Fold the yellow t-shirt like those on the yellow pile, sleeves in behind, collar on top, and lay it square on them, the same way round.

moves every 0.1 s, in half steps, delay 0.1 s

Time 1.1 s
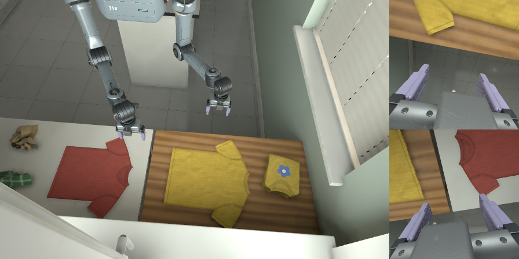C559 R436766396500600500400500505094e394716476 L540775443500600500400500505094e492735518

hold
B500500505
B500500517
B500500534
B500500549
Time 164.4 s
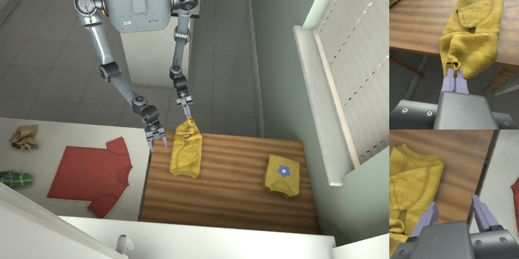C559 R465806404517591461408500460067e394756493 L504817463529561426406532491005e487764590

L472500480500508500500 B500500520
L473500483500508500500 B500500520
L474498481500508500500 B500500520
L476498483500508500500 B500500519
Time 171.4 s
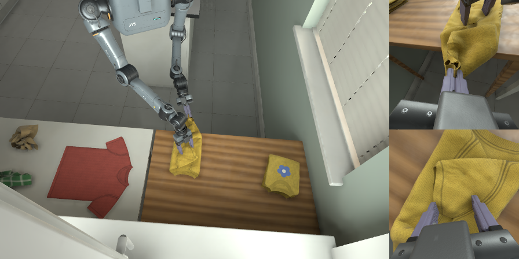C559 R501827414522593470420500439066e419749482 L504822468530555422407534488005e479766596

L500524510493500496500
L501528511493500496500
L500532510491500498500
L500536510491500498500
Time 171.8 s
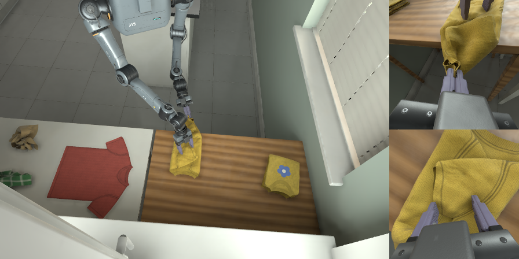C559 R501826414522593470420500439066e419749482 L504828470531549419408535486005e480765597

L499536507491500495500
L501538506491500495500
L499538504493500496500
L499538502494500498500
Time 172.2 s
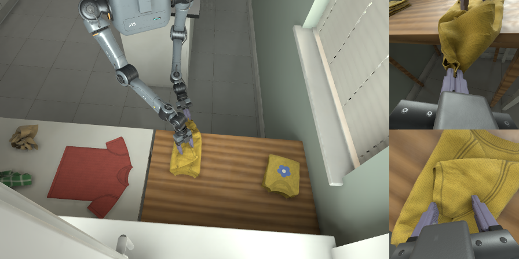C559 R501826414522593470420500439066e419749482 L504836471532542415409537483005e481766595

L500538497494500498500
L500536490494500498500
L500536484494500498500
L498534480496500499500
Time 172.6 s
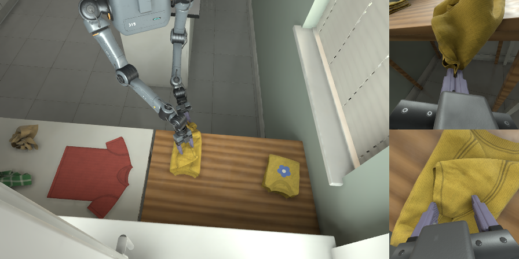C559 R501826414522593470420500439066e419749482 L504844470533537413409538482005e481767589

L498530483497498500500
L499522486498498499495
L499516489498500499500
hold
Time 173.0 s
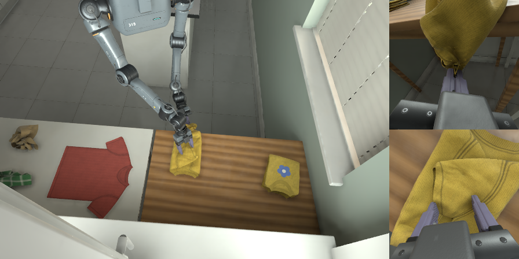C559 R501826414522593470420500439066e419749482 L504850466534534412410538480005e481768580

hold
hold
hold
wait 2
B496502500
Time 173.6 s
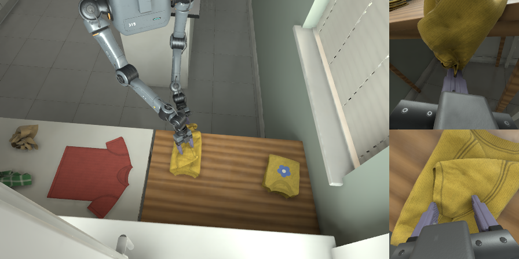C559 R501826414522593470420500439066e419749482 L504850466534534412410538480003e481769578

B486508500
B474515500
B468518500
B472515500
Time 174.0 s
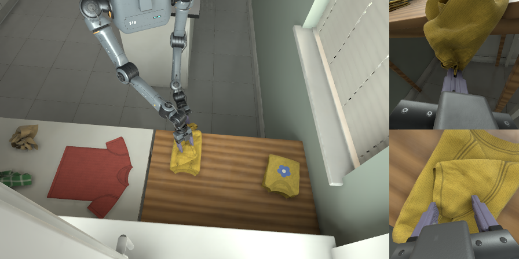C559 R501826419522593470420500440066e419749488 L504850471534534412410538480003e482769584

B485508500
hold
hold
hold
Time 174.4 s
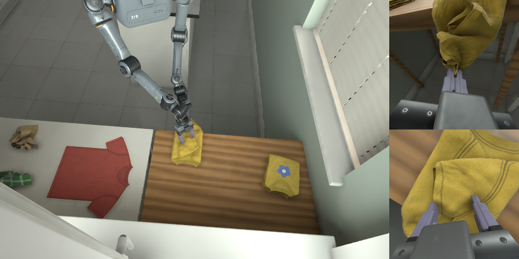C559 R502826430522593470421500439066e420749497 L505850482534534412410538480003e482769594

hold
hold
hold
hold
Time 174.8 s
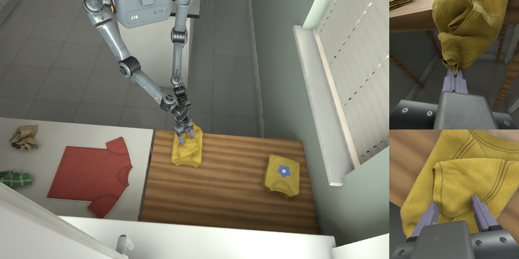C559 R502826429522593470420500439066e420749497 L505850481534534412410538480003e482769593

R500500500
R500500500
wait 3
L500500500500500500510
L500502500500500500505
hold
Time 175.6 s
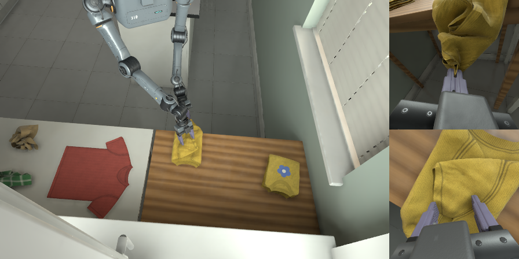C559 R502826429522593470420500439066e420749497 L505850481534534412410538480003e482769593

hold
L500500500500500500510
hold
L500502500
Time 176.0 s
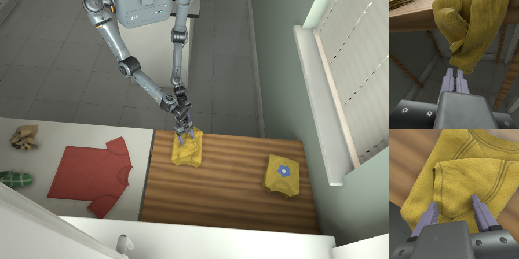C559 R502826429522593470420500439066e420749497 L505851481534534412410538480007e482769593

hold
hold
hold
L499500502500500500516
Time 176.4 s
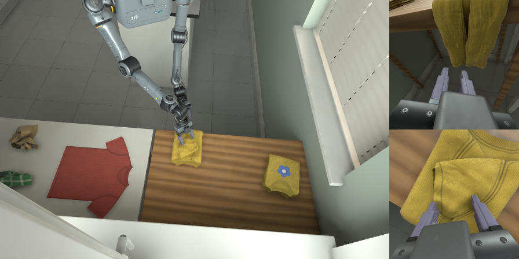C559 R502826429522593470420500439066e420749497 L505851481534534412410538480023e482769592

hold
hold
hold
L500500500500500500515
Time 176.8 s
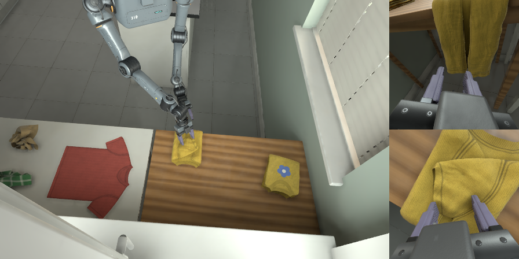C559 R502826429522593470420500439066e420749497 L504851481534534412410538480039e482769593

L500500500502500501500
L500500503503500500512
L499498507504500501500
L498496512506500502512
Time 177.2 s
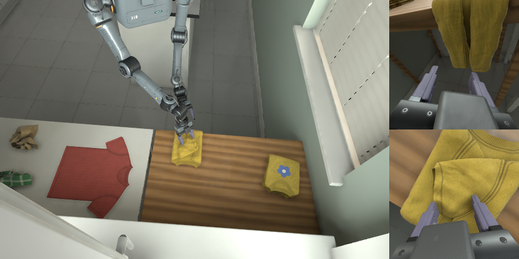C559 R502826429522593470420500439066e420749497 L505851481534535413410538480065e482769593

L497496516507500504500
L496494520507500504511
L495492522506500502500
L495492525506500502506
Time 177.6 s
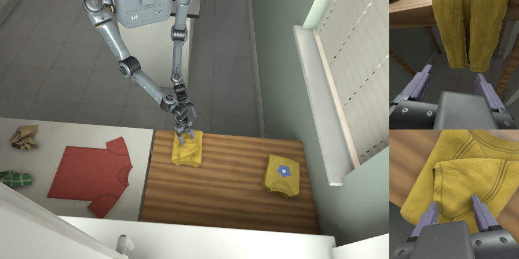C559 R502826429522593470420500439066e420749497 L504850484533540414409537482088e482768599

L496492520506500502500
L497494513
hold
hold
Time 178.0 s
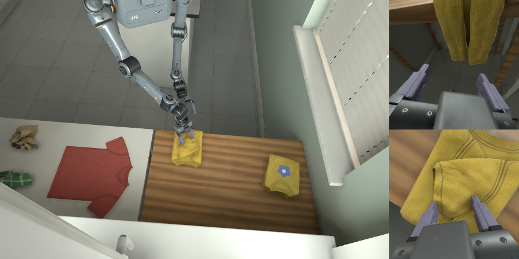C559 R502826429522593470420500439066e420749497 L503848488532544416408536484094e481767604

hold
hold
hold
hold
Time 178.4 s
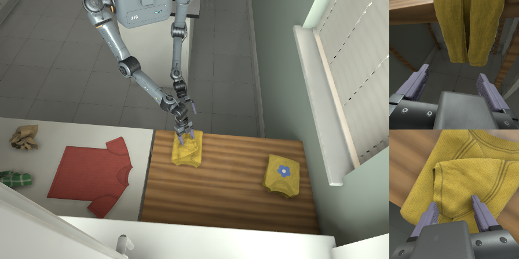C559 R502826429522593470420500439066e420749497 L503848488532544416408536484094e481767604

hold
hold
hold
hold
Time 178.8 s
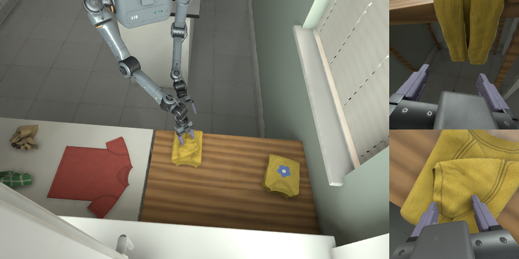C559 R502826429522593470420500439066e420749497 L503848488532544416408536484094e481767604

hold
hold
hold
hold
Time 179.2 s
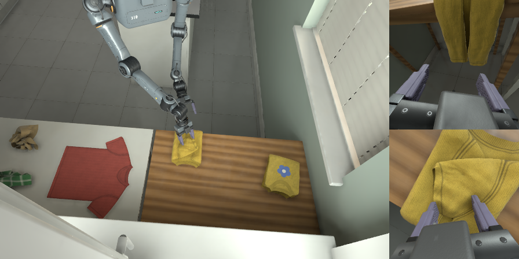C559 R502826429522593470420500439066e420749497 L503848488532544416408536484094e481767604

hold
hold
L502496501503502497500
L505494504504506493500
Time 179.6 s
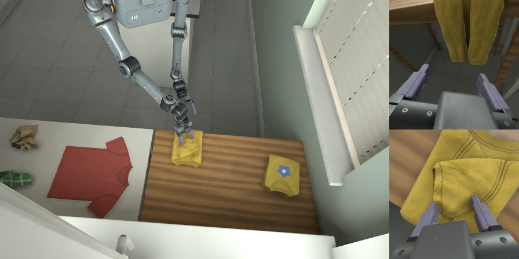C559 R502826429522593470420500439066e420749497 L503848488532544416408536484094e481767604

R500504500 L506492505505508491500
L506490505507510488495
L508486506508514484500
R499504502 L512484510508518481492
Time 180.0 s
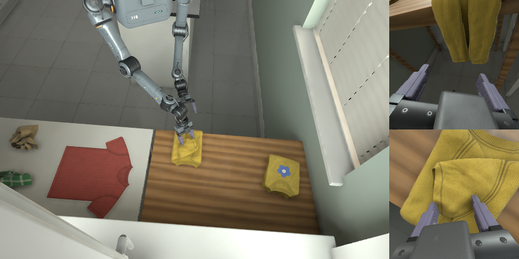C559 R502826428522593470420500439066e420749497 L504846489530545416410543491094e484767607

L515482510509518479500
L514480509511520478500
L514480509511520478497
L515480510511520478494
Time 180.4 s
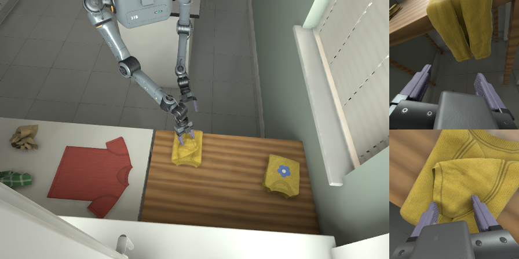C559 R502827429522593470420500439066e420749497 L507842491526547415418557506086e492766612

L514480509512520476500
R500504500 L514482509512520476497
L514482509511520478500
R498504499 L515480510511520478497
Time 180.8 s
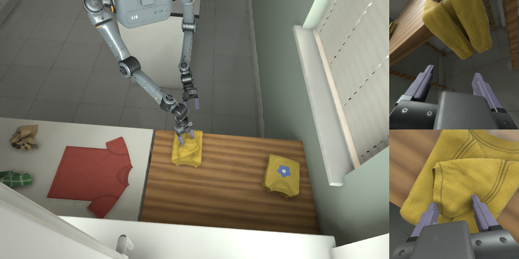C559 R502827429522593470420500439066e420749497 L510838493522550416432569523077e500765617

R500504497 L514480509511520478500
R499504494 L514480509511520478497
L515480510511520478500
R499504494 L515480510512520476497
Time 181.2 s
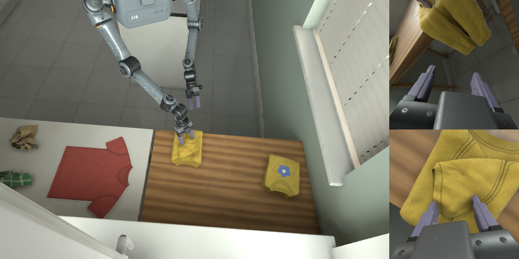C559 R502827428522593470420500439066e420748496 L513834495518553417447576537071e509762620

R498504493 L514480509512520476500
R498504493 L515480507511520478497
R498504493 L515480507511518478500
R498504493 L514480509511518478500
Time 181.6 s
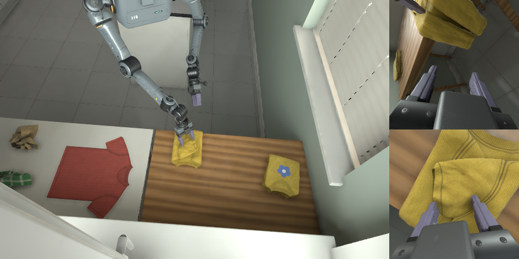C559 R502827427522593470420500439066e421748495 L517829497515558420470580552065e518759622

R498504490 L511482509509518479500
R499504492 L512484507509518479496
R498504493 L511486506508516484500
R496504492 L509488505506512487500
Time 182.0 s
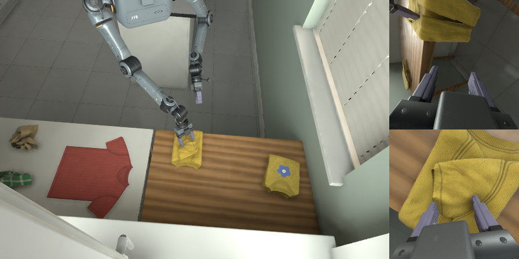C559 R502827426522593470420500439066e422747494 L519825499514561422492579561061e525755623

R496504492 L506490505505508488500
L505494504504506493500
L502498501503504497500
hold
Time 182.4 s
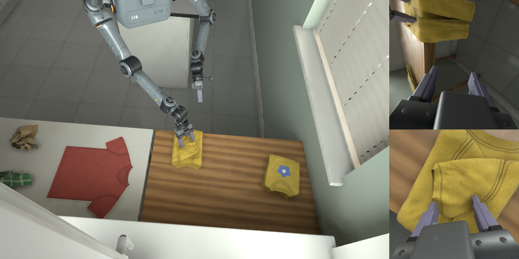C559 R502827425522593470421500439066e422746494 L521823500514563424503577564061e529753624

R497504497
hold
hold
hold
hold
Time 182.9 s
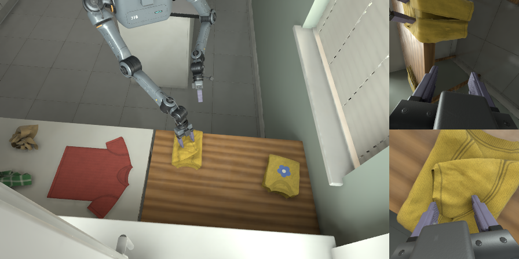C559 R502827424522593470421500439066e422746494 L521823500514564424504576565061e529753624

hold
B501500500
B506496500
B518490500
B531483500
B541477500
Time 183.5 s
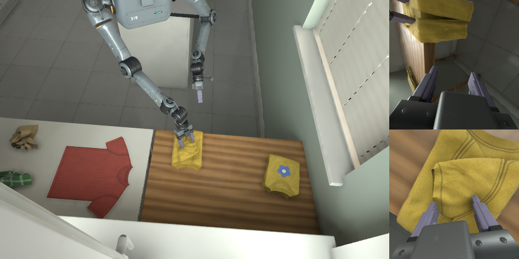C559 R502827422522593471421500439066e422746490 L521823498514564424503576565061e529753620

B547473500
B550472500
B547474500
B540478500
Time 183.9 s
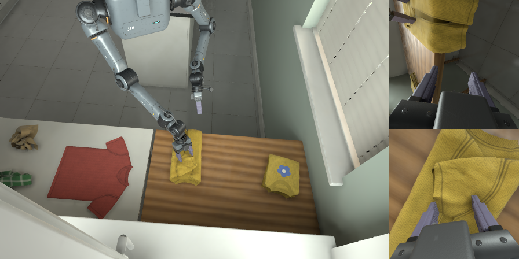C559 R500827398522593470421500439066e421746467 L520823474514564424503576564061e528753597

B530483500
B518490500
hold
hold
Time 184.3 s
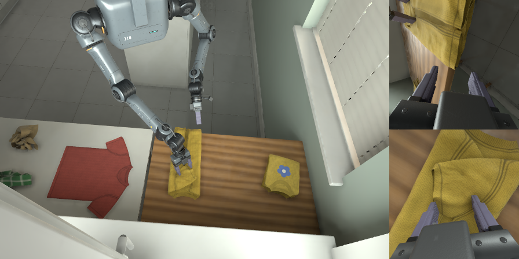C559 R499826381522593470420500439066e420746451 L519823457514563424503576564061e527753581

R501504506
hold
hold
hold
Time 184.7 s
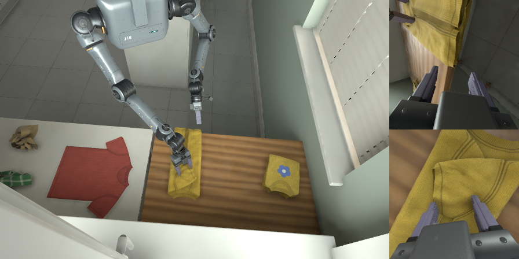C559 R499827382522593470420500439066e420746451 L519823458514564424503576565061e527753582

R499500502
hold
R500502500
hold
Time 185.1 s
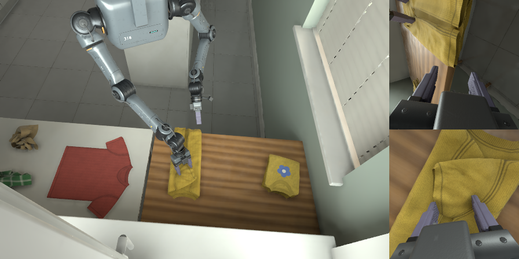C559 R499826382522593470420500439066e420746452 L519823458514564424503576565061e527753581

hold
R500498500
R500494500
R500490500
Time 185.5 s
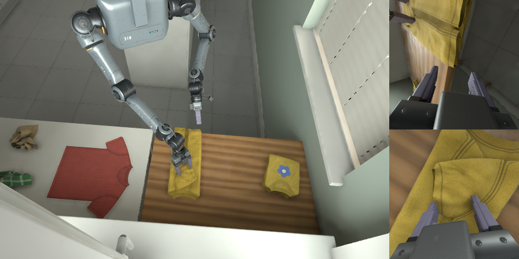C559 R499826382522593470420500439066e420746451 L519823458514564424503576565061e527753581

R499486502
R499482502
R499480502
R499480502497498500500
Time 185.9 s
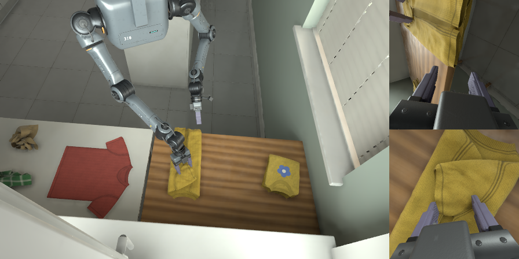C559 R499823382522593470420500439066e418747452 L519823458514564424503576565061e527753581

R500480503495496503500
R496478507486490507500
R494478513482486509500
R492482522480484509500
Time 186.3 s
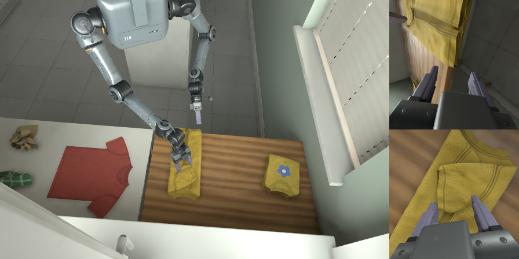C559 R499818383521592466423494437066e415750453 L519823458514564424504576565061e527753581

R493480525480484509497
R490480531480484509500
R489480532478484511500
R486484535478484511500
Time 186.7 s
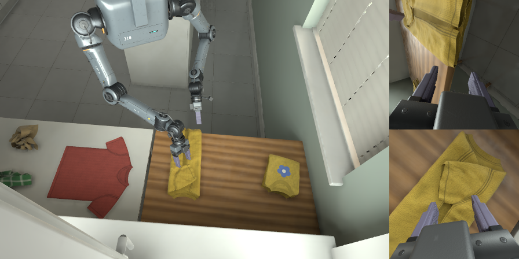C559 R497814388520587455432479430066e406754453 L519823458514564424503576565061e527753581

R486486535480486509500
R489488535481486510500
R491490534481484510500
R490494531480484509500
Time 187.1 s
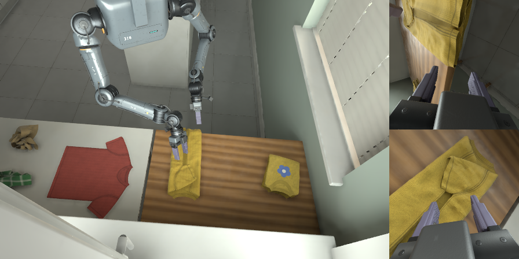C559 R494811397519580444443462427063e397755450 L519823458514564424503576565061e527753581

R490498528480484509500
R491500526478484511500
R494500526478484511500
R493500525478484511500
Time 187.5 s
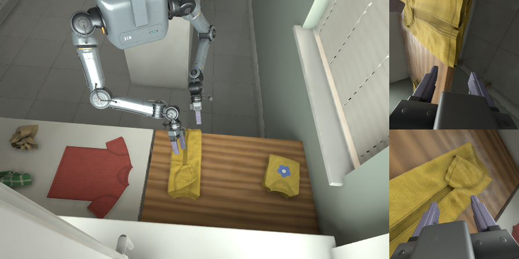C559 R492810403521572434455447428063e393751443 L519823458514564424503576565061e527753581

R493500525478484511500
R493502525478484511500
R495502525478484511497
R494504523478484511500
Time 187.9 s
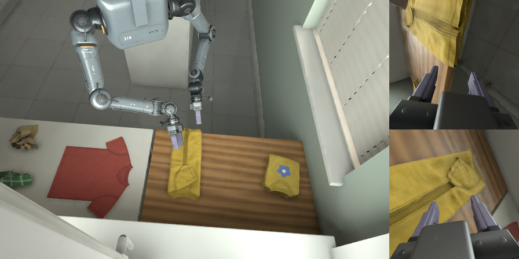C559 R490810409525562425468432434063e395744436 L519823458514564424503576565061e527753581

R494504523480482512500
R493506525480484512500
R494506523480484509500
R495506522480484509500
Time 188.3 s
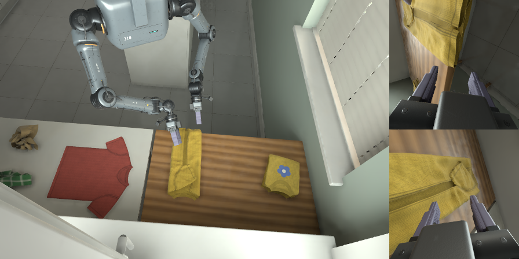C559 R489811414530551420483420442060e402737431 L519823458514564424503576565061e527753581

R496506517482486509500
R497508516485490509500
R497508513486492507500
R497504510491492505500
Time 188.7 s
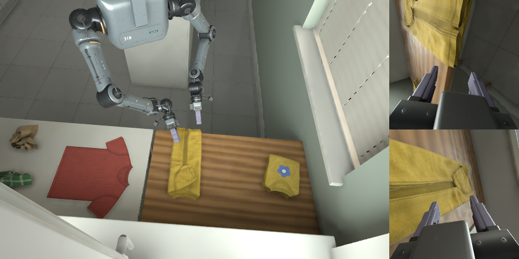C559 R488812418536542417494412453060e411732431 L519823458514564424503576565061e527753581

R498502506493494502500
hold
hold
hold
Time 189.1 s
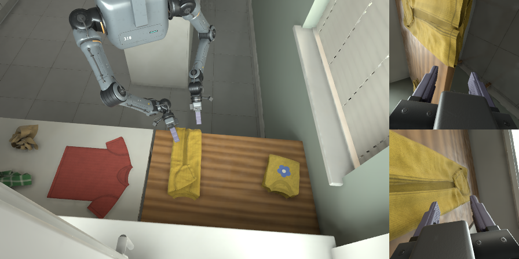C559 R487813420538538416498409458060e414731432 L519823458514564424503576565061e527753581

hold
hold
R500502503
hold
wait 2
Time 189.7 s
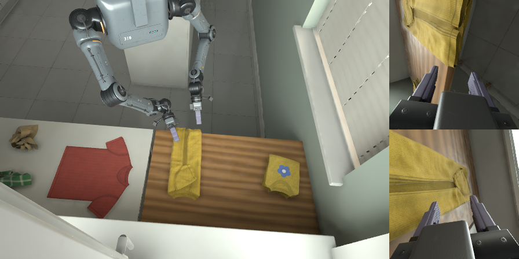C559 R487813420538538416497409458060e414731433 L519823458514564424503576565061e527753581

B498501500
B491505500
B479512500
B465519500
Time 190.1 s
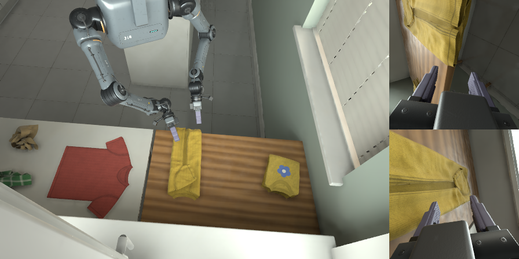C559 R488813422538538416497409458060e414731434 L519823460514563424503577564061e527753583

B456524500
B451526500
B452525499
B459522499
